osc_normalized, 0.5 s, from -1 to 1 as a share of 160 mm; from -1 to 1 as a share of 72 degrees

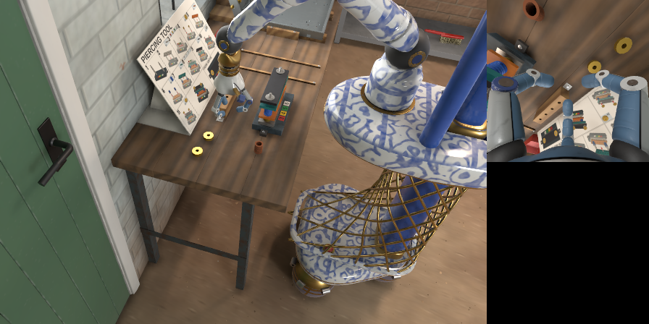R 517 112 868, -2 1 -100, 98 18 -2, 46, tips 0 -31 133, 27 16 132, -27 16 133. Base. Camera 231 1048 1745, 15 -64 -75, -96 -29 5

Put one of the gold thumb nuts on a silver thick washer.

[0.311, 0.221, -0.381, 0.002, 0.002, -0.129, 0.35, 0.000, 0.000, 0.000, 0.000, 0.000, 0.000, 0.000, 0.000, 0.000, 0.000, 0.000, 0.000]
